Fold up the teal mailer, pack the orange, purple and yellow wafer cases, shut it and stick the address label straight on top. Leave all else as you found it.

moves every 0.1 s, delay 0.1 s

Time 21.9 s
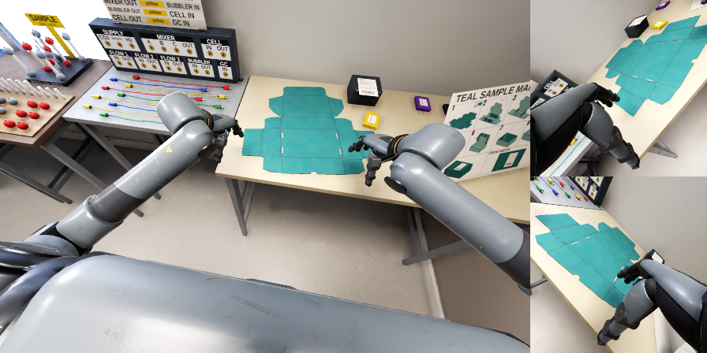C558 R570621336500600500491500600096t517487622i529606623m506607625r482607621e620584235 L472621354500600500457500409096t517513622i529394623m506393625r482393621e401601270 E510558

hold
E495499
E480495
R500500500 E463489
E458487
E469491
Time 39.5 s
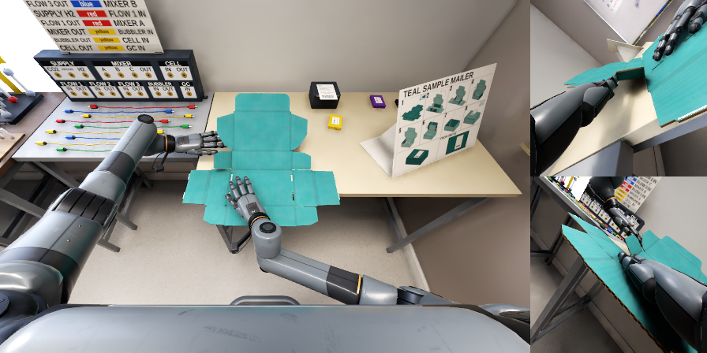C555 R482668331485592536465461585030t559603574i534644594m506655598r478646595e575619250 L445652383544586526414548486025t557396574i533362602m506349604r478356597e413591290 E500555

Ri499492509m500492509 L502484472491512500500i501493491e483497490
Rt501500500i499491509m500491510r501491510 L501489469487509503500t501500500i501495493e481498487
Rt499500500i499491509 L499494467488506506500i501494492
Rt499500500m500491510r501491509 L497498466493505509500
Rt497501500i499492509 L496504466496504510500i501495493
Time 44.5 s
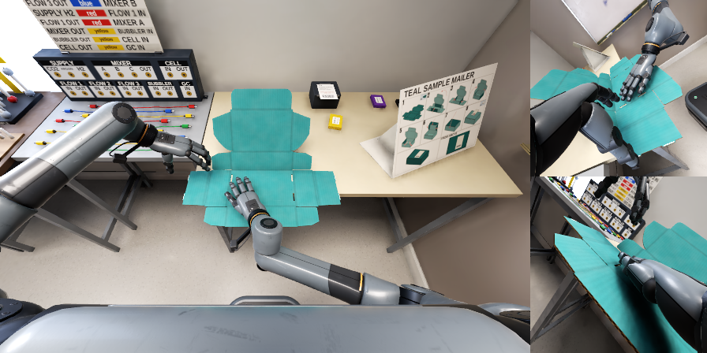C555 R484663329487594533464465586022t558603574i533636603m506646609r479639603e578618250 L445630350509600500401509490096t517512622i529395623m506393624r482393621e386579268 E500555

R530496460496500498500i501505495m500499501r499505495e532490475 L552498505501504503500m500501500
R533497457496500499500i501507493m500501499r499505495e534488469 L552498505500504503500
R533497457496501499500m500502498e533485468 L551502505500504503500
R532497457497501499500m500505495e532482468 L550509505500504503500
R530498456497500498500m500507493 L544519504501503502500
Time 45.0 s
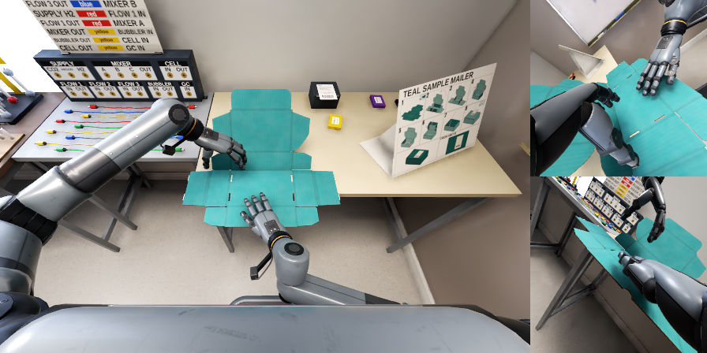C555 R498661309488595528464470588025t558603574i533642597m506646609r478644598e592614238 L470631353503600499400503497096t517512622i529395623m506394624r482394621e395583280 E500555

R526498454497500498500m500506494 L537530502
R519499451497501498500m500503496 L529536500
R510502448497502499500r500500499e511484470 L522535499
R504514457 L514529499
R501533477m500499500 L506521500
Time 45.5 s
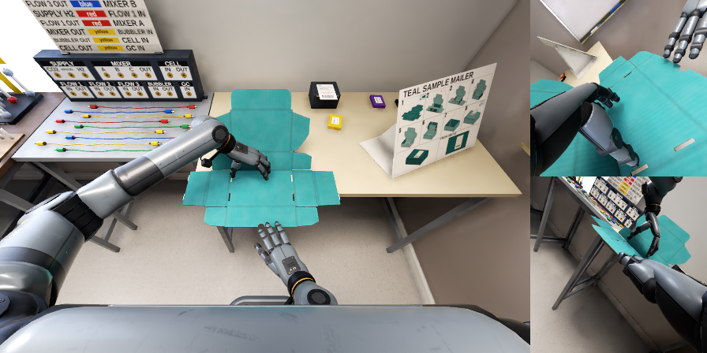C555 R509662284490597524465475590027t558603574i533642597m506651605r478644597e604603220 L487647354502600499400502499096t517512622i529395623m506394624r482394621e408590287 E500555

R500536492m500499500 L501514500
R500519498500500500500m500503496
R500505500m500505494 Li500501501
hold
hold
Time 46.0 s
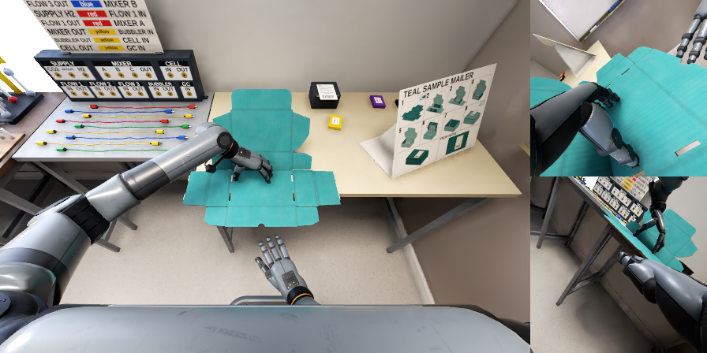C555 R509673280491597524465474590026t558603574i533642597m506649606r478644597e602604217 L488651354503600501400503499096t517512622i529395624m506394624r482394621e410592286 E500555

Lm500500501
Rm500499500 Lt500499500
Rm500503496
R500499502
hold
Lt501498500m500501501
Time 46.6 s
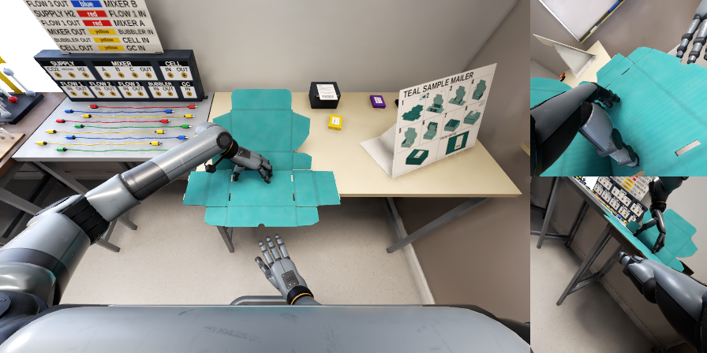C555 R509672280491597524465475590026t558603574i533642597m506649606r478644597e602604217 L488651354503600501400503499096t517512622i529396624m506394624r482394621e410593286 E500555

hold
L499505500499500501500t501497500
Lt501496501
L499507500
L500510500499500501500
L500513500
L499515500t500495501
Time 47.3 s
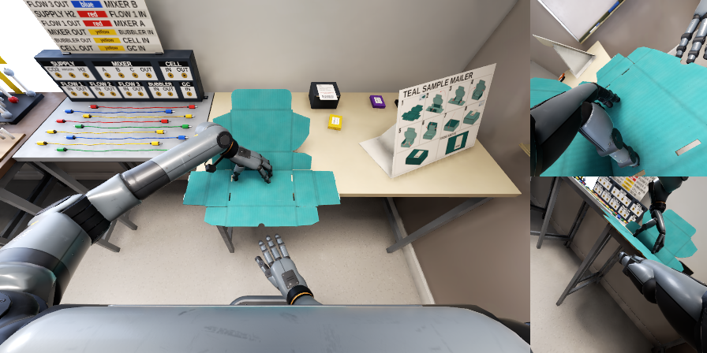C555 R509672280491597524465474590026t558603574i533642597m506650606r478644597e602604218 L488651355503600501400503499096t518512621i529396624m506395624r482394621e411593287 E500555

L498517500
L498518500
Lt499495501
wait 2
L498519500m500500502
hold
Rm500499500
R501501503m500503496 Lt498494501
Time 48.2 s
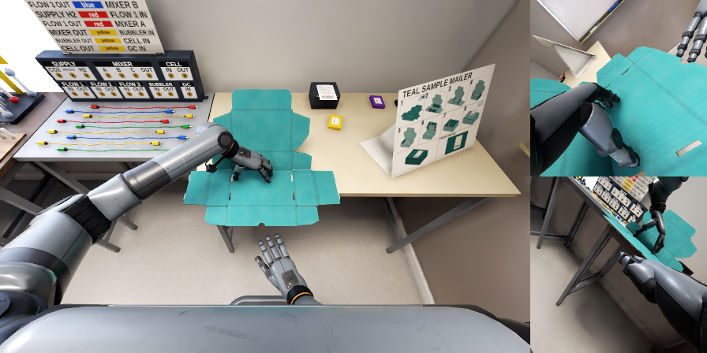C555 R509672281491597524465474590026t558603574i533642597m506649606r478644597e602604219 L488651355503600502400503499096t518512621i529396624m506395624r482394621e411593288 E500555

Rm500504495
hold
Lm500499502
R501500507500500500500
R503496522502500501500
R504490533504500502500 Lm500499501
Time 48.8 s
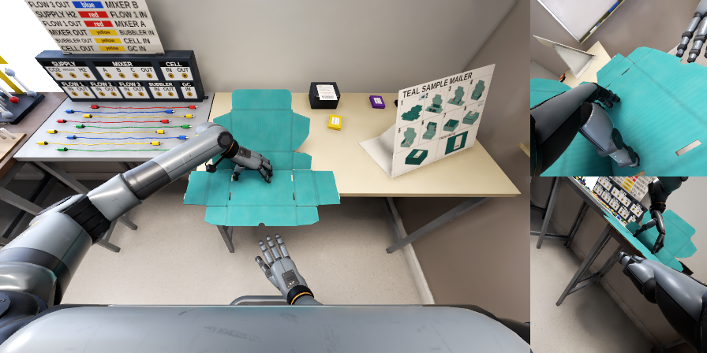C555 R509672281491597524465474590026t558603574i533642597m506650606r478644597e602604219 L488651355503600502400503499096t517512621i529396624m506395625r482394621e411593288 E500555

R503482527503500502500e505499511 Lt498495501
R501475517502500501500m500499500e506496507
R500472516502500501500m500503496e505497506
R499472521501501500500m500504495r500505496e503499509
R499474526498501499500r499505495 Lt497494501
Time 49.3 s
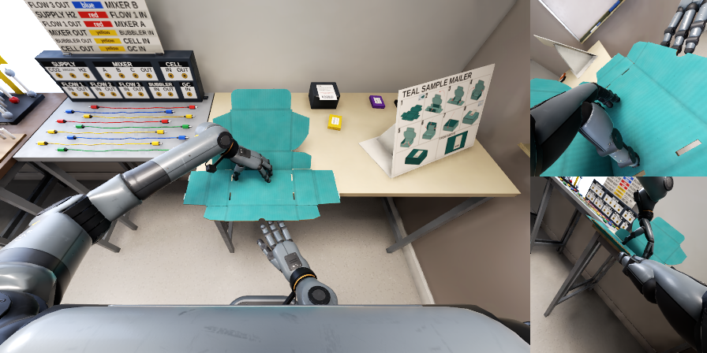C555 R510662292488595530466468588025t558603574i533642597m506648608r479640601e605603223 L488651356503600502400503499096t517512621i529396624m506395625r482394621e411593288 E500555

R499477530495501498500
R499482533492502497500m500504494r499508490
R499487534489502496500m500505493r499507492
R499494534487501495500m500505493r499506492 Lm500499501
R499500530487501495500m500505493r500504494e490508537
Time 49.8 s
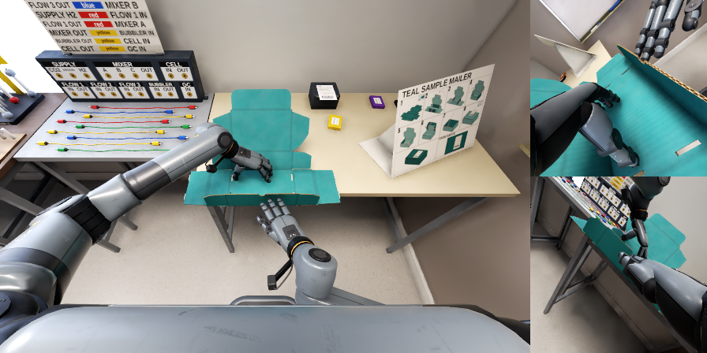C555 R510651305493598519468479592027t558603574i533642597m506650606r478643599e602607234 L488651356503600502400503498096t517512621i529396624m506395625r482394621e411593288 E500555

R500504521490500496500m500505492r500501499
R501506514492500497500m500505492r500498502
R501508510493500498500m500505492
R501509510493500498500m500504491r500498502 Lm500499501
L499520499
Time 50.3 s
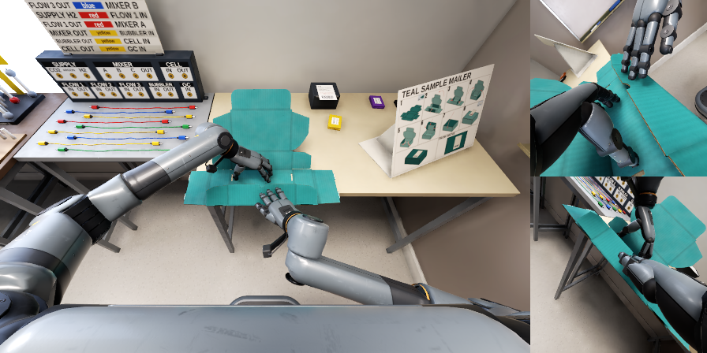C555 R509651312498600505467494594027t558603574i533642597m506651604r478645596e599609247 L488651356503600502400503498096t517511621i529396624m506394625r482394621e411593289 E500555

Rm500503493 L499521499
R501509508m500502496
Rm500502497
hold
Rm500502499
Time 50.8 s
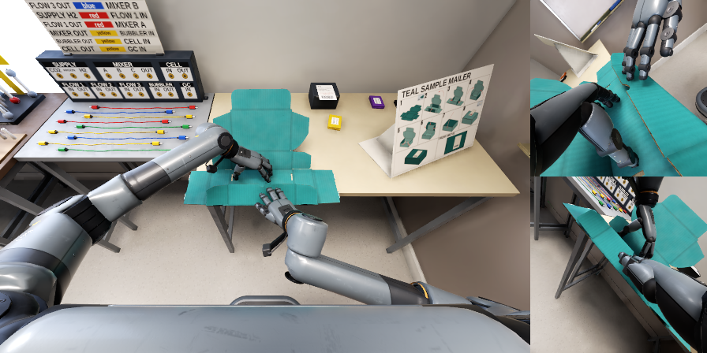C555 R509652313498600505467495594028t558603574i533642597m506653597r478644596e598609247 L488651356503600502400503498096t516512621i529396624m506394625r482394621e411593288 E500555

Rm500502500
R503504503499499499500m500502500
R505499496504498501500m500501500 Lt499495501
R507498487506495503500m500501500
R509501479506492503500
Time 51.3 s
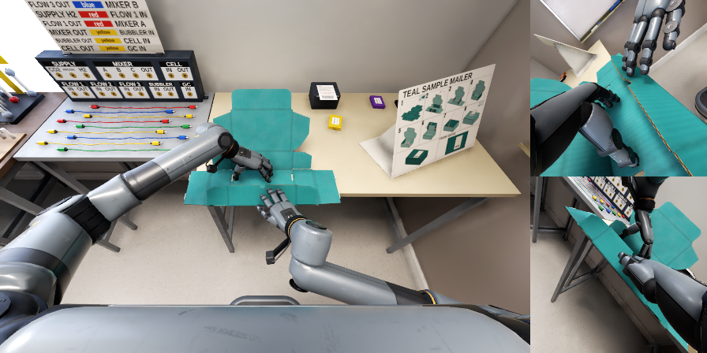C555 R511650309496599513463486592029t558603574i533642597m506654598r478644597e603606240 L489651355503600502400503498096t517512621i529396624m506394624r482394621e411593288 E500555

R508503481503492502500m500500501
R506504488500494501500m500498504r500499501 L498520499
R508504493497495499500
R514504494496493498500
R526505494495490498500
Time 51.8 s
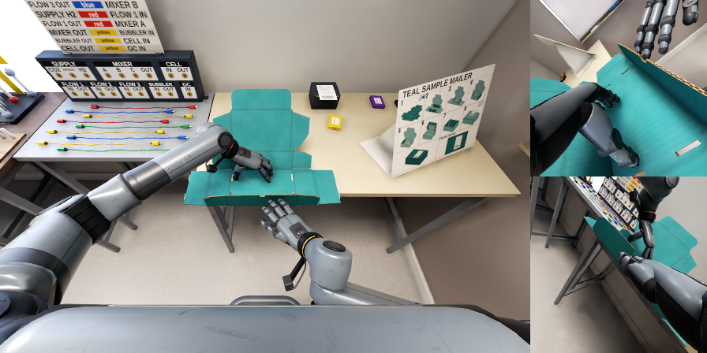C555 R515651301493599515453484587028t558603574i533642597m506653601r478644597e610600235 L489651356503600502400503498096t517512621i529396624m506394624r482394621e411593288 E500555

R539508493493488497500e534451507
R547509493493487496500e533441509
R548509495493487496500e527439510
R533506498495490497500
R514503501
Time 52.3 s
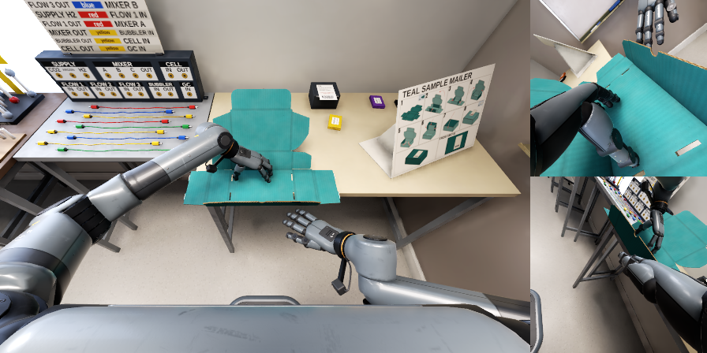C555 R537654295498600503433496574028t558603574i533642597m506653601r478644597e626570239 L488651356503600502400503498096t517512621i529396624m506395624r482394621e411593288 E500555

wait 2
Lt497495501
hold
R500502504 Lm500498501
R500503505
R500503505
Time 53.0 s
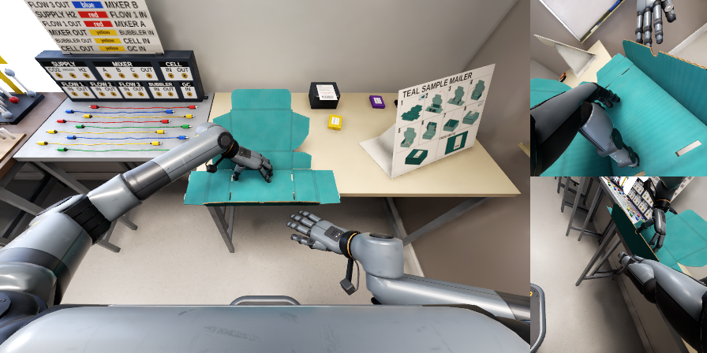C555 R537655295498600503432497573028t558603574i533642597m506653601r478644597e626570239 L488651356503600502400503498096t517512621i529396624m506395624r482394621e411593288 E500555

hold
hold
hold
hold
hold
hold
hold
Lm500497501
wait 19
Lm500496501
hold
hold
Lt497495501
hold
hold
hold
hold
hold
hold
R486502502503505503500
R471503500506511505500 Lt497494501
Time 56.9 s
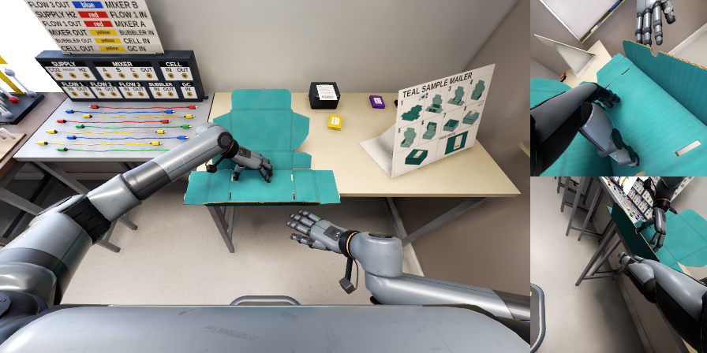C555 R535655296497600505434494575028t558603574i533642597m506653601r478644597e625574237 L488651355503600502400503498096t517512622i529396624m506395625r482394621e411593287 E500555

R465502499508513506500
R464501501509514506500
R464501502509514506500
R465500505508513506500e463540476
R473497513504511504500e469531493
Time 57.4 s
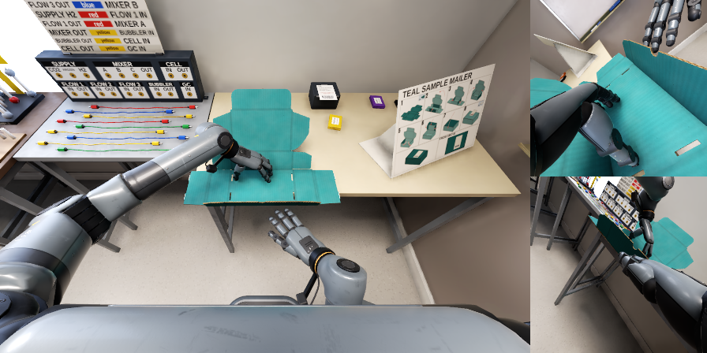C555 R516655296489597523457475587028t558603574i533642597m506653601r478644597e608599221 L488651356503600502400503498096t517511622i529396624m506394625r482394621e411593288 E500555

R481493523501509501500
R489491530496506499500
R495492532492504497500
R498496533489502496500
R499501530487501496500
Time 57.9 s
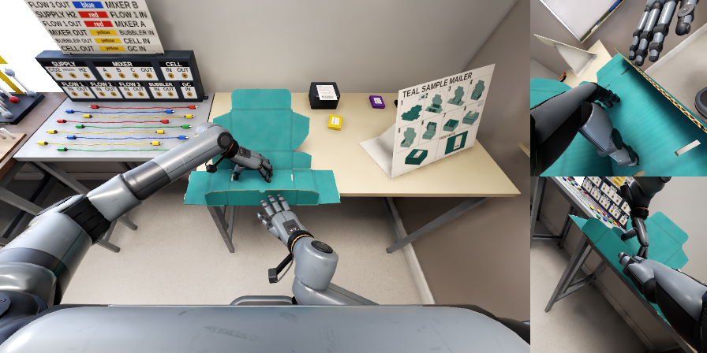C555 R510651309494599515467484593027t558603574i533642597m506651603r478644597e598610232 L488651356503600502400503498096t517511622i529396624m506394625r482394621e411593288 E500555

R500504522489500496500m500502497
R501506515492500497500
R501509511493500497500
R502511511492500497500m500502498 Lm500497500
R502511510m500502498
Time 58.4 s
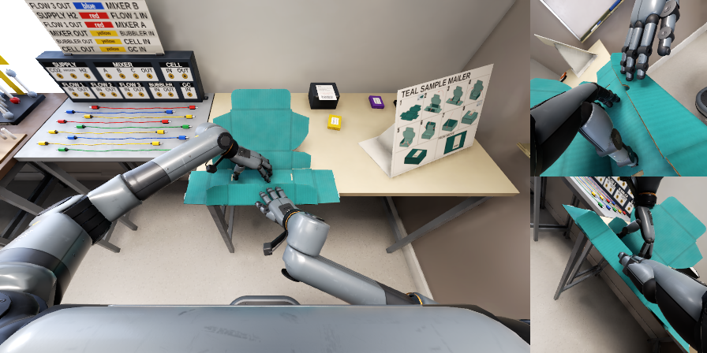C555 R509651314498600506466494594028t558603574i533642597m506652602r478644597e594612241 L488651357503600503400503497096t515511622i529396624m506393625r482394621e411593289 E500555

R501510509 L499521500m500499501
L498522499t500494502m500500501
Lt501494502
Lm500500501
Lt501494501m500500501
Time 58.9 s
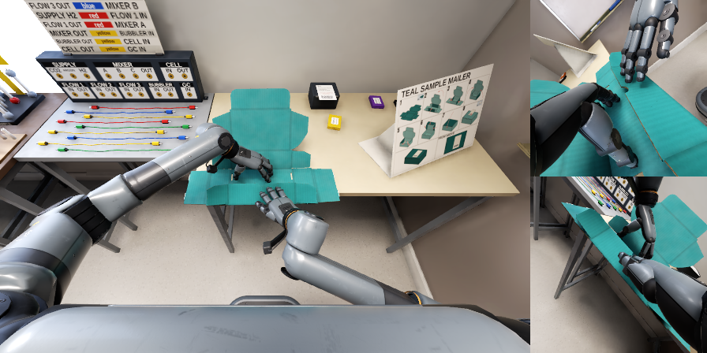C555 R509651314499600505467495594028t558603574i533642597m506653601r478644597e594612242 L488651356503600503400503498096t515512622i529396624m506393624r482394621e411593289 E500555

Lt501494501m500500501
Lt502494501m500501501
Rm500501500 Lt502495501
Lm500502502
Lt502495501m500503502
Rm500499501 Lt503495501
Rm500498502 Lm500503502
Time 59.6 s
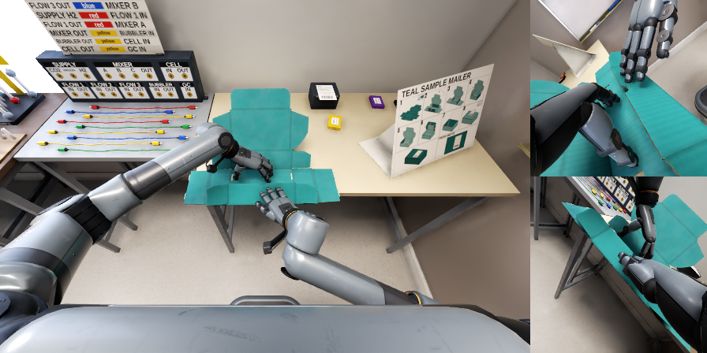C555 R509651314499600505467495594029t558603574i533642597m506654601r478644597e594612242 L488651356502600503400502498096t516512621i529396624m506392624r482394621e411593289 E500555

Lm500504502
Rm500499500
Rm500500499 Lt503495501
Rm499500500 Lm500505503
Rm500499501
hold
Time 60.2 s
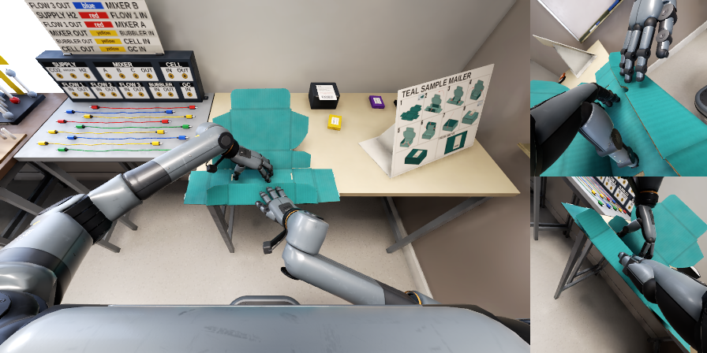C555 R509651314499600505466495594028t558603574i533642597m506653600r478644597e594612242 L488651356502600503400502499096t516512621i529396624m506393624r482394621e411593289 E500555

Rm500499501 L498522499t503495501m500506502
Rm500499502
hold
Lm500506502
hold
Lt503494502
Lm500506502
Lm500506502
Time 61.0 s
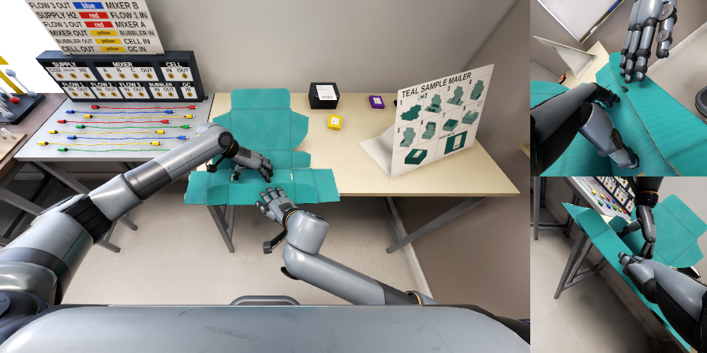C555 R509651314499600505467495594028t558603574i533642597m506653601r478644597e594612242 L489651356503600503400503499096t517513621i529396624m506394625r482394621e411593289 E500555

hold
hold
Rm500498502 Lt504493502
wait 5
Lt503494501
hold
hold
Lt503494502
Lt503493502
Lm500506502
hold
Lt503493502
hold
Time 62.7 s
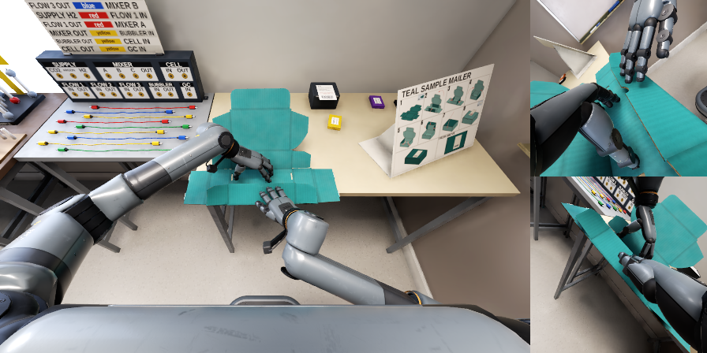C555 R509651314498600505466495594028t558603574i533642597m506653601r478644597e594612242 L489651356503600503400503499096t517513621i529396624m506394624r482394621e411593289 E500555

hold
R504504498499499501500m500498503
R507500489505497503500
R508500482507494503500e523483476
R508502479505492503500m500497503
R507503483502493502500m500499501 L496521498t502494501m500506503
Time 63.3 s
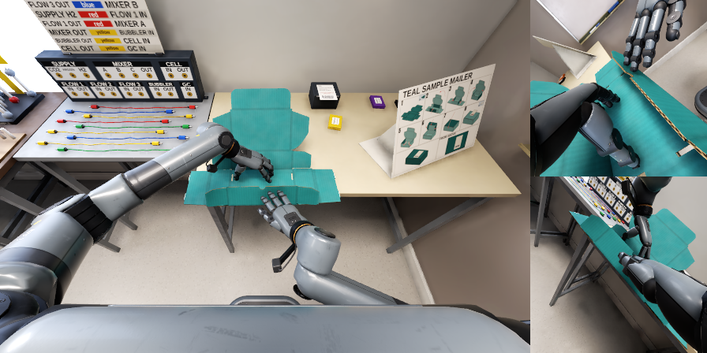C555 R512650307494599515461484591028t558603574i533642597m506652603r478644597e600608233 L489651356503600502400503500096t517513621i529396624m506394624r482394621e411593288 E500555

R505503489499495500500m500501498
R503503494497497499500m500502497
R502503497
R502503498498498500500 Lm500507502
R502503498m500501499
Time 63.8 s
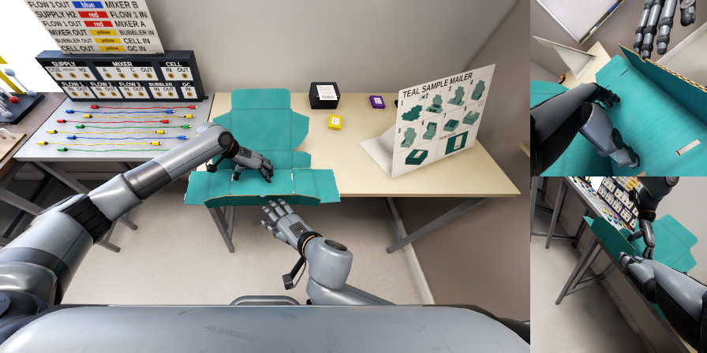C555 R514651301493599514454484587028t558603574i533642597m506652602r478644597e606602228 L489651356503600502400503500096t517513621i529396624m506394625r482394621e411593288 E500555

R502503498499498500500
R506503498498497499500 L496521498m500507502
R524506497496492498500
R543508496494487496500 Lt501494502
R553509496493485496500
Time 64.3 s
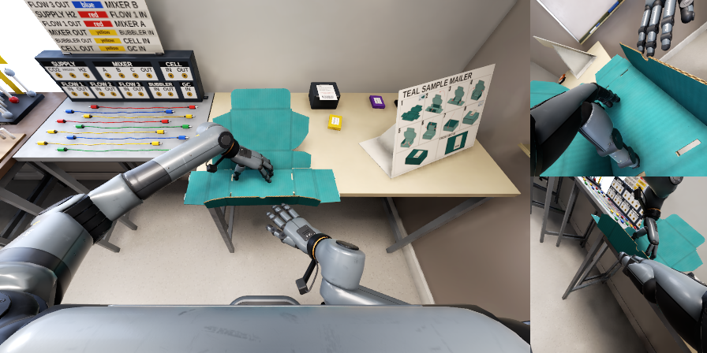C555 R521653298494599510446488583028t558603574i533642597m506653601r478644597e612597229 L489651356503600502400503500096t517513621i529396624m506394625r482394621e411593288 E500555

R550507497493485496500
R531504500495491497500
R510502503498497499500
hold
Lt501493501
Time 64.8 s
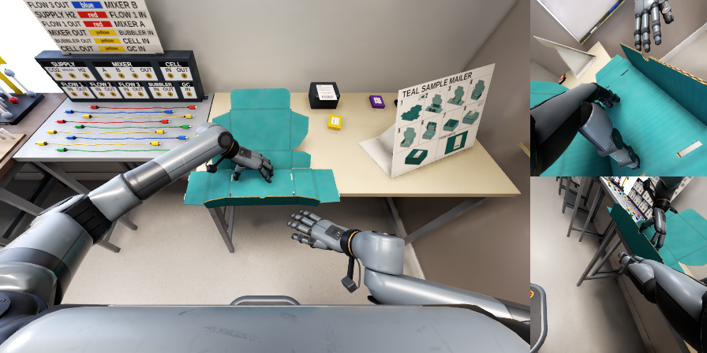C555 R538655296498600502432497573028t558603574i533642597m506653601r478644597e625573234 L489651356504600502400504499096t517513621i529396624m506395624r482394621e411593288 E500555

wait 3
Lt501493502
hold
R500501503
Lm500507502
hold
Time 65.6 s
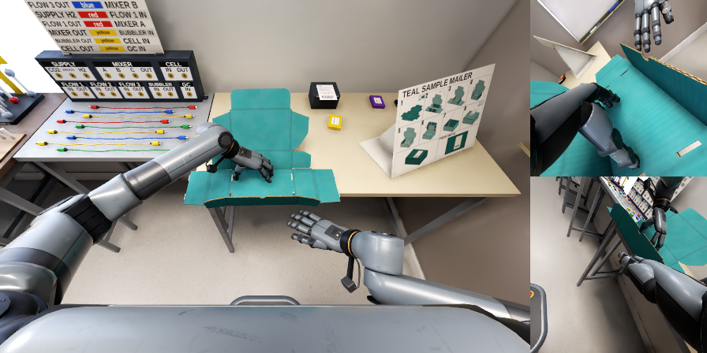C555 R538655296498600502432497573028t558603574i533642597m506653601r478644597e625573234 L489651356503600502400503499096t517513621i529396624m506394624r482394621e411593288 E500555

Lt501493502
hold
hold
Lt500493501
hold
hold
Lm500508503
Lt501493502
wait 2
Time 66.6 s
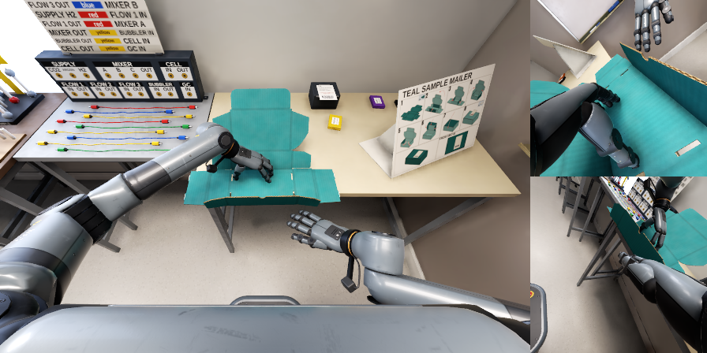C555 R538655296498600502432497573028t558603574i533642597m506653601r478644597e625573234 L489651356503600502400503499096t517513621i529396624m506394624r482394621e411593288 E500555

hold
hold
Lt500493502
Lt500493501
hold
hold
Lt501493502m500508502
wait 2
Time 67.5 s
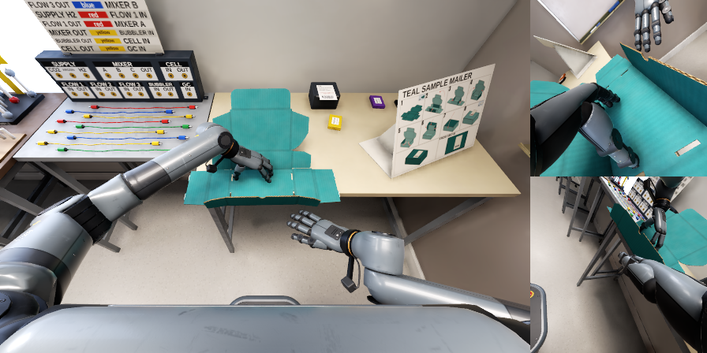C555 R538655296498600502432497573028t558603574i533642597m506653601r478644597e625573234 L489651356503600502400503499096t517513621i529396624m506394625r482394621e411593288 E500555

Lm500508502
hold
Lt500493502
hold
Lt500493501m500507502
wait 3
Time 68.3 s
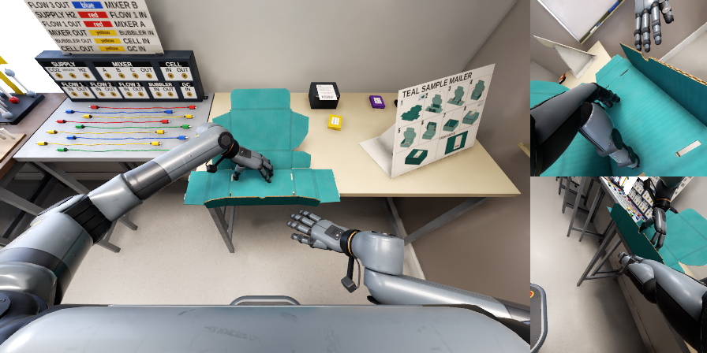C555 R538655296498600502432497573028t558603574i533642597m506653601r478644597e625573234 L489651356503600502400503499096t517513621i529396624m506394624r482394621e411593288 E500555

Lt500493502
hold
hold
Lm500508502
hold
Lt501493501
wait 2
Lt501493502
Lm500509503
hold
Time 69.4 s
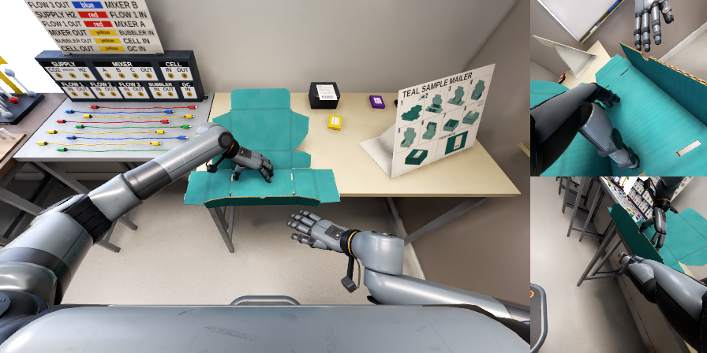C555 R538655296498600502432497573028t558603574i533642597m506653601r478644597e625573234 L489651355503600502400503499096t517514621i529396624m506395624r482394621e411593288 E500555

R504500504499498499500
R517496508496492496500
R530493512494487493500
R536491515493485491500
R535492518493485492500
